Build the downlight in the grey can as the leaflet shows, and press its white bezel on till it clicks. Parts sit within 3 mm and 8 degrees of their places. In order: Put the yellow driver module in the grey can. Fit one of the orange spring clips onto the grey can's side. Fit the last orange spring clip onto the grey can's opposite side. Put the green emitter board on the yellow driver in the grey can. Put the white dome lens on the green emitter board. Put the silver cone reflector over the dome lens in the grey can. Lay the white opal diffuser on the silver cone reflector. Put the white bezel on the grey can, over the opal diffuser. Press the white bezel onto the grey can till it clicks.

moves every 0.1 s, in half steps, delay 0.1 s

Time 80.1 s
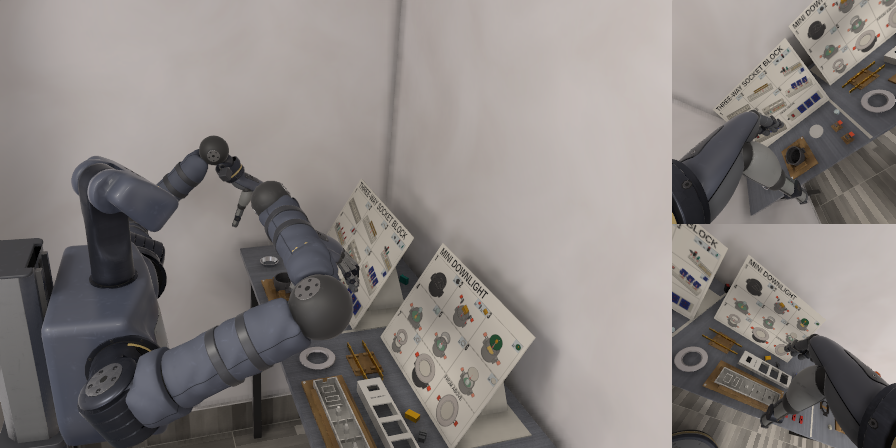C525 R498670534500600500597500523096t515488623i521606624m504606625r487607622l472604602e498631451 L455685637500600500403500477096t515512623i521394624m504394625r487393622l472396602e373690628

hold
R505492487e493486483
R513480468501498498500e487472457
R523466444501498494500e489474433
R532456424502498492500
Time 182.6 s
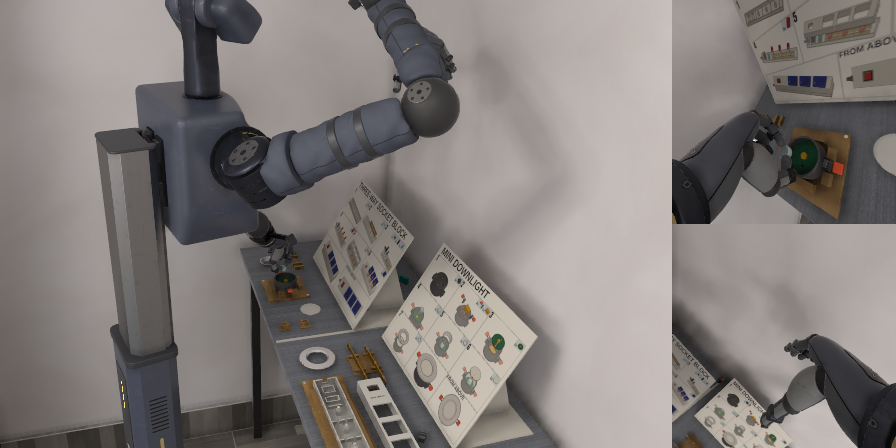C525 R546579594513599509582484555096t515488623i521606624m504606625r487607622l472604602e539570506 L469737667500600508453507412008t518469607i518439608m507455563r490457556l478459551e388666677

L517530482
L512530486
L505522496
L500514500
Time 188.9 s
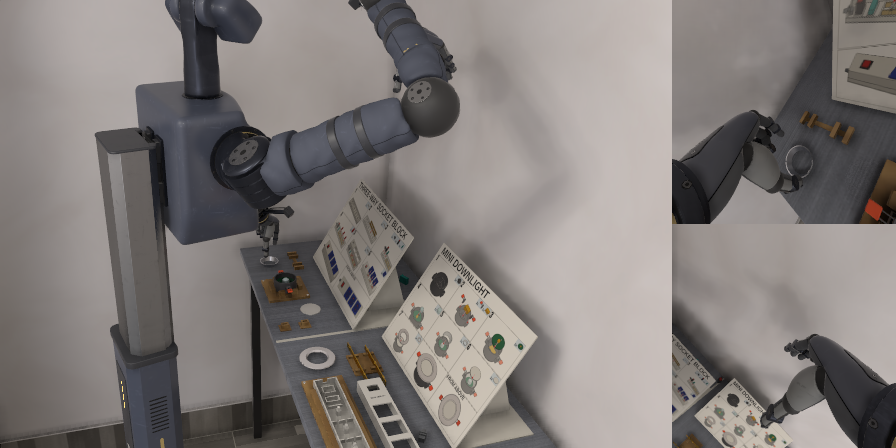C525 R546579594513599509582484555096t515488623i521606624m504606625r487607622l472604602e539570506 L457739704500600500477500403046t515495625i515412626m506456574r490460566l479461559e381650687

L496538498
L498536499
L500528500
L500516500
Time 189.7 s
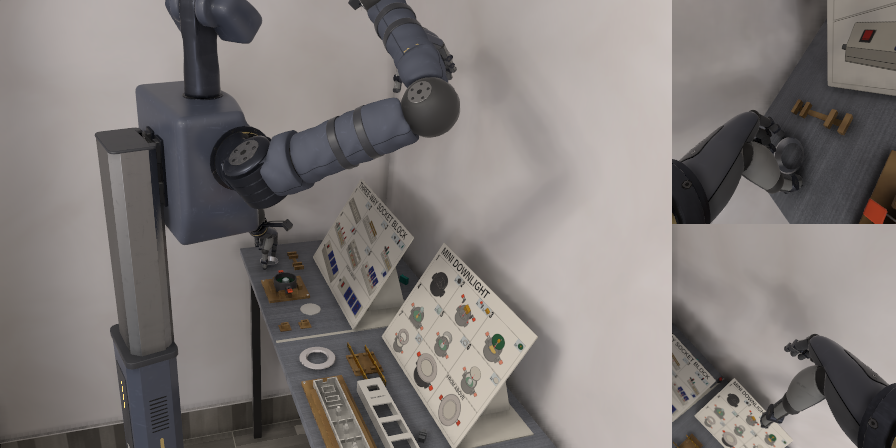C525 R546579594513599509582484555096t515488623i521606624m504606625r487607622l472604602e539570506 L456749704500600500477500403046t515495625i515412626m506456574r490460566l479461559e382656684

hold
Lt500497500i500503500
Li500504500
Lt500497500
Lt500497500i500504500
Lt500497500i500504500
Lt500497500i500504500
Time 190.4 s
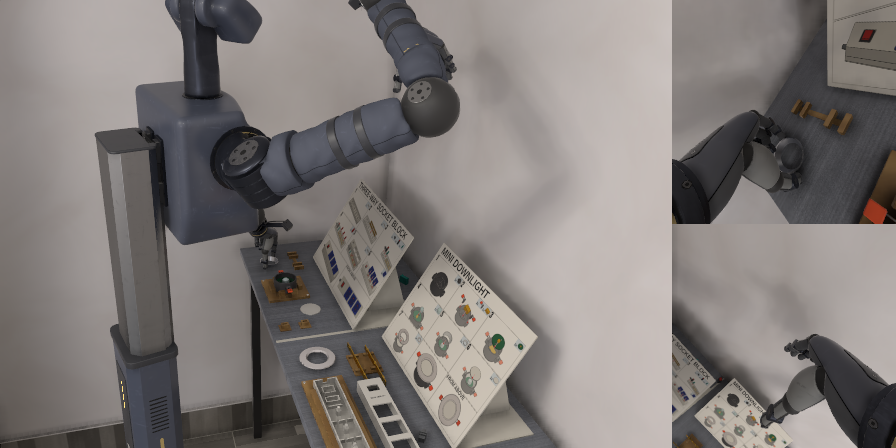C525 R546579594513599509582484555096t515488623i521606624m504606625r487607622l472604602e539570506 L456749704500600500477500403039t515491625i515418626m506456574r490460566l479461559e382656684

Lt500497500i500504500
Lt500497500i500505500
Lt500501500i500501500
Lt500497500i501503500m500500498r500500499l500500499
Lm500500497r500500497l500500497
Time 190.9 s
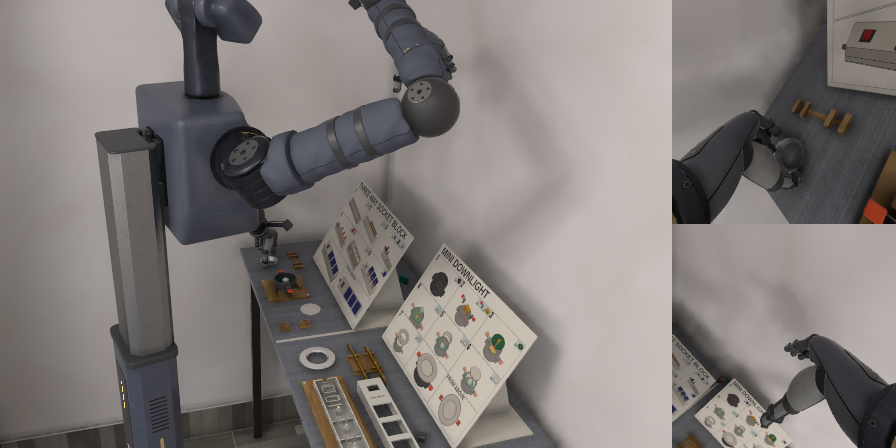C525 R546579594513599509582484555096t515488623i521606624m504606625r487607622l472604602e539570506 L456749704500600500477500403037t515490625i515420626m506456574r490460566l479461559e382656684

L500496500t500495499i500504499m500500497
L500492500m500500497r500500497
L498484499t500495500i500505500m500500497r500499498l500499498
L499478497
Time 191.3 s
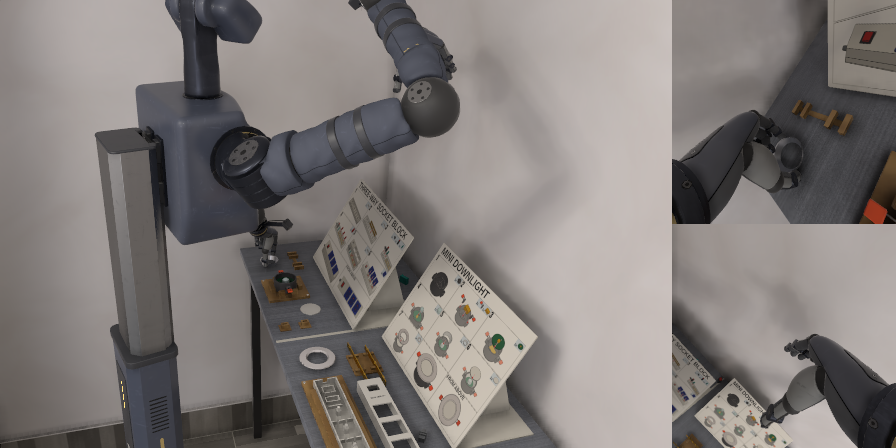C525 R546579594513599509582484555096t515488623i521606624m504606625r487607622l472604602e539570506 L456748704500600500477500403035t515489624i515421625m506456571r490460563l479461557e382655684

L500476500t500495500r500499499
L500478500t500495500i500505500
L500480500i500505499
L501482498i500506499
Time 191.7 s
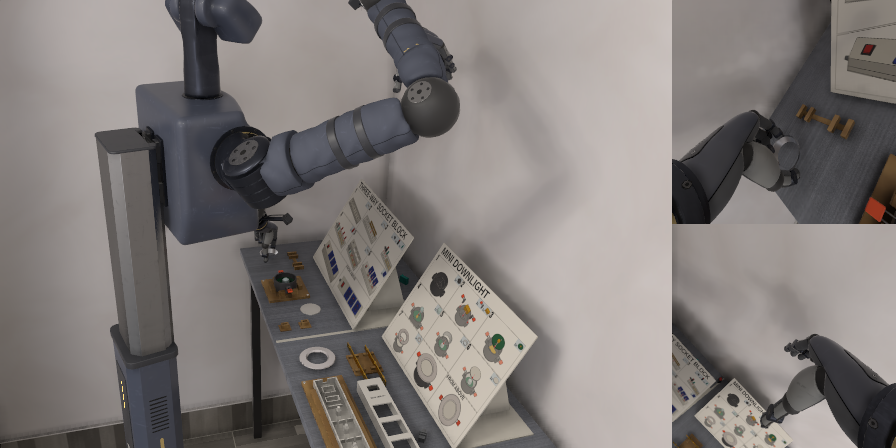C525 R546579594513599509582484555096t515488623i521606624m504606625r487607622l472604602e539570506 L456743704500600500477500403028t515484624i515426626m506456569r490459561l478460555e381652686

L500488500t500495499i501505499r500500499e500488509
hold
hold
Lt500496500
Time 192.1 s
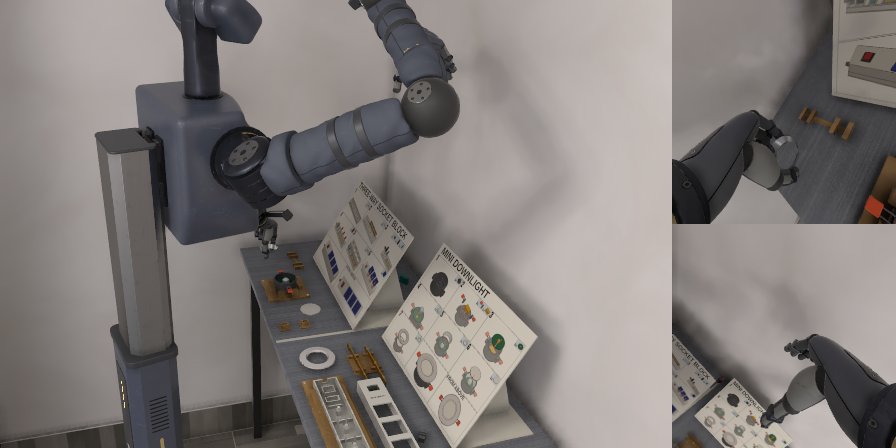C525 R546579594513599509582484555096t515488623i521606624m504606625r487607622l472604602e539570506 L456741704500600500477500403025t515482624i515428625m506456569r490459561l478460555e381651687

L500502500
L500508500
L500516500
L500524500
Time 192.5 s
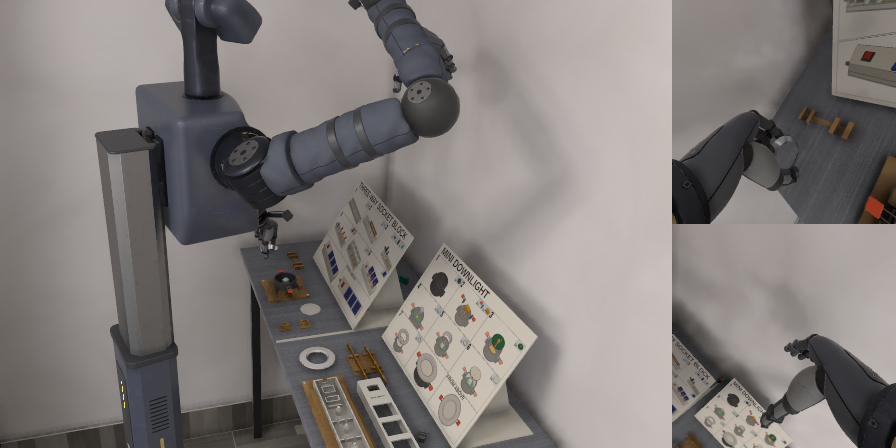C525 R546579594513599509582484555096t515488623i521606624m504606625r487607622l472604602e539570506 L456742704500600500477500403025t515482624i516428625m506456569r490459560l478460555e381651687

L498528499
L498526499
L500522500502502501500
L500512500
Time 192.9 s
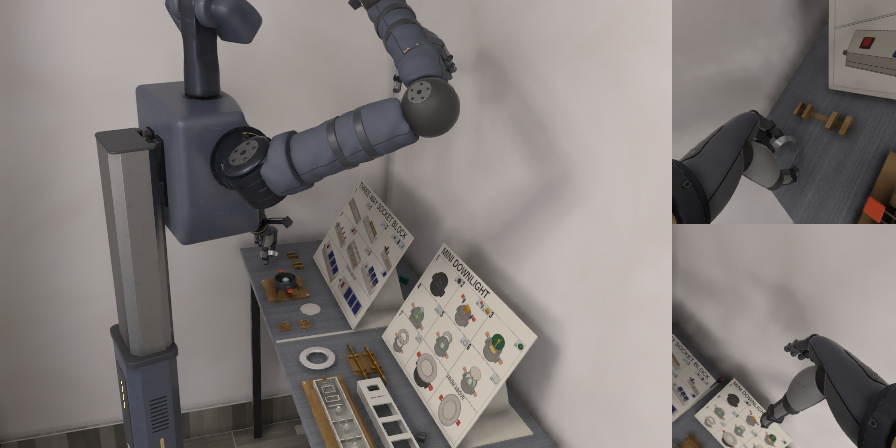C525 R546579594513599509582484555096t515488623i521606624m504606625r487607622l472604602e539570506 L456748704500600500477500403025t515482624i516428625m506456569r490459560l478460555e382655684

L500506500
hold
hold
hold
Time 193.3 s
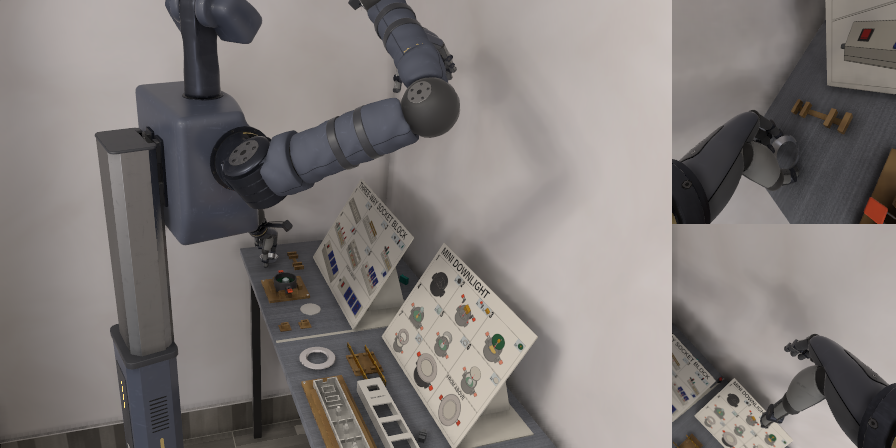C525 R546579594513599509582484555096t515488623i521606624m504606625r487607622l472604602e539570506 L456749704500600500477500403026t515483624i516427625m506456569r490459560l478460555e383656684

Lt500498500i500502500
Lt500501500i500501500
Lt500502500i500498500
Lt500503500i500497500
Lt500504500i500496500
Lt500507500i500491500m500500501r500500501l500500501
Lt500510500i500488500m500500503r500500502l500500502
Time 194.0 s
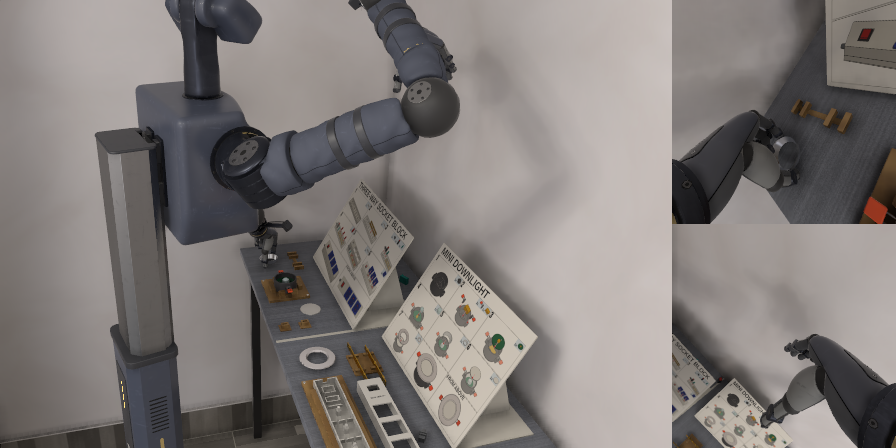C525 R546579594513599509582484555096t515488623i521606624m504606625r487607622l472604602e539570506 L456749704500600500477500403033t515488624i515422625m506456569r490459561l478460555e383656684

Li500490500m500500504
Lt500504500m500500504r500500502l500500502
Lr500500502
hold
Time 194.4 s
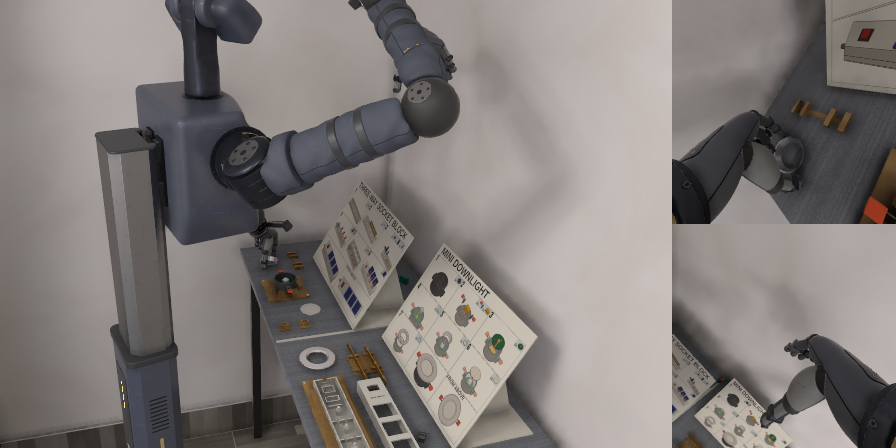C525 R546579594513599509582484555096t515488623i521606624m504606625r487607622l472604602e539570506 L456749704500600500477500403046t515495624i515413625m506456574r490459564l478460558e383656684

Lm500500501r500500502l501500501
L500494500
L500486500
L500474500r500501501l500501501
L500462500
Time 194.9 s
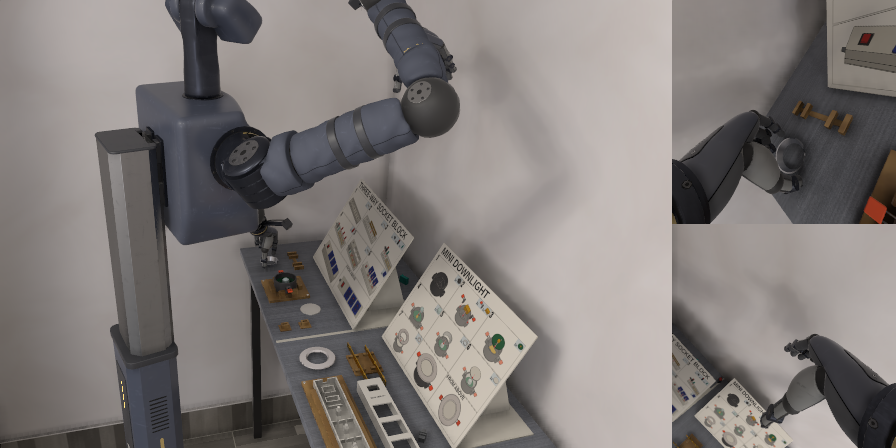C525 R546579594513599509582484555096t515488623i521606624m504606625r487607622l472604602e539570506 L456746704500600500477500403045t515495624i515413625m506456574r490459565l479460559e382654685

L500464500
L500480500
L500492500
hold
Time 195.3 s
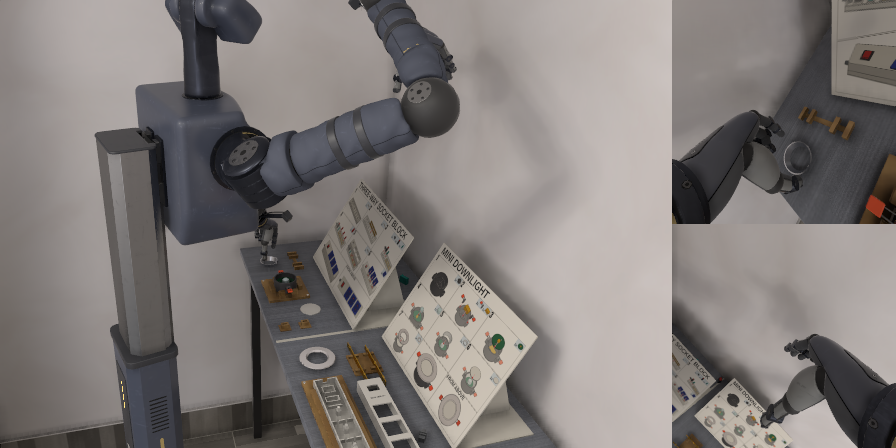C525 R546579594513599509582484555096t515488623i521606624m504606625r487607622l472604602e539570506 L456741704500600500477500403045t515495624i515413625m506456574r490460566l478461559e381651686

hold
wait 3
L500484500
L500470500
L500464500
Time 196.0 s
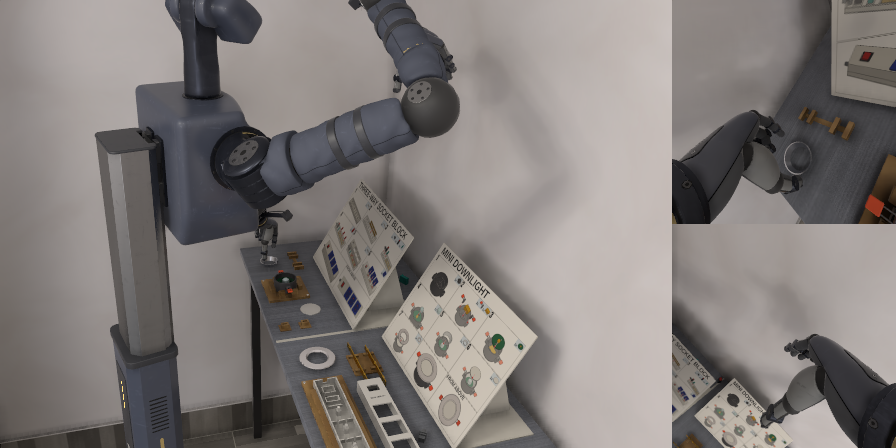C525 R546579594513599509582484555096t515488623i521606624m504606625r487607622l472604602e539570506 L456739704500600501477500403045t515495624i515413625m506456574r490460566l478461559e380649687

L499470502498498499500
L499496502
L500522500
L501526498
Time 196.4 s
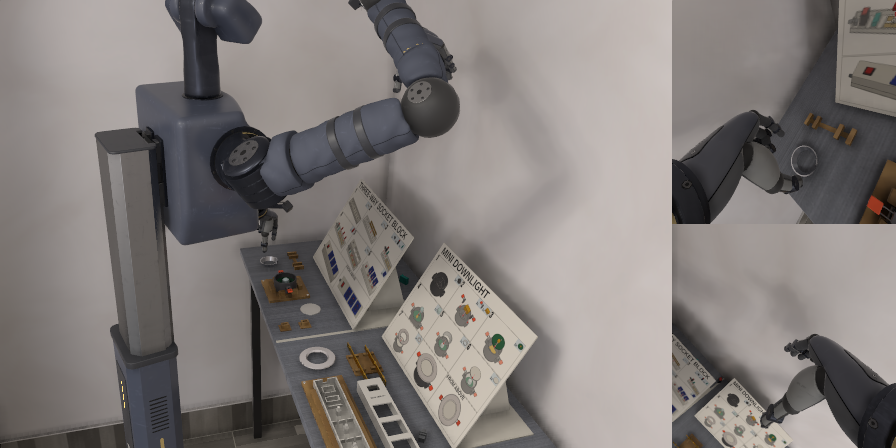C525 R546579594513599509582484555096t515488623i521606624m504606625r487607622l472604602e539570506 L456736704500600500477500403045t515495624i515413625m506456574r490460566l478461559e380648688

L500516500
hold
hold
hold
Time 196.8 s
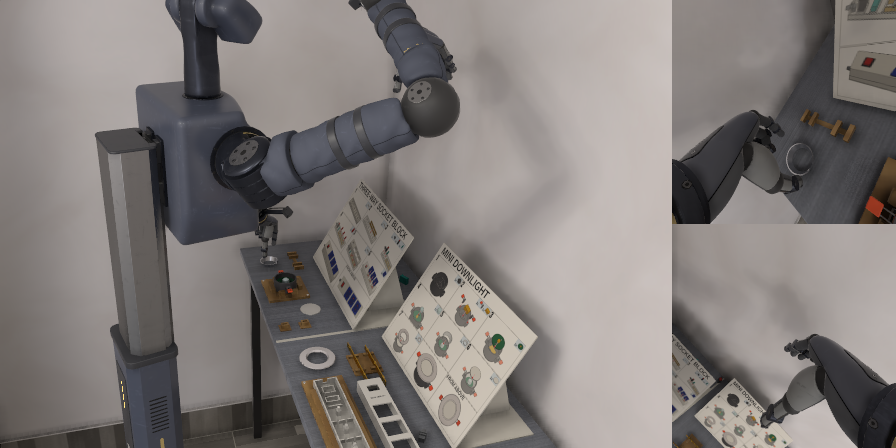C525 R546579594513599509582484555096t515488623i521606624m504606625r487607622l472604602e539570506 L456739704500600500477500403045t515495624i515412625m506456574r490460566l478461559e380650687

hold
hold
L500510500e505502503
L500520500
L500530500
